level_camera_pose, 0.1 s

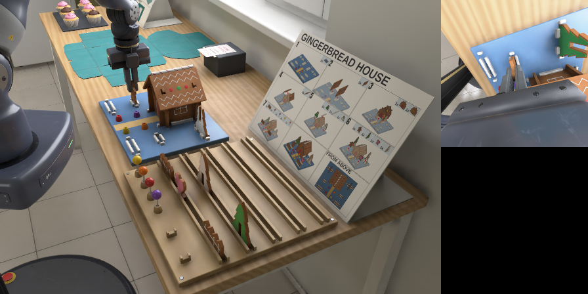R -255 560 1129, 0 100 0, 90 0 45, 7. Base. Camera 620, 0 57 83, 100 -1 0
R436640532500600500590500545007 B500500500

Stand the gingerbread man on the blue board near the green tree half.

R436642532500600500590500545007
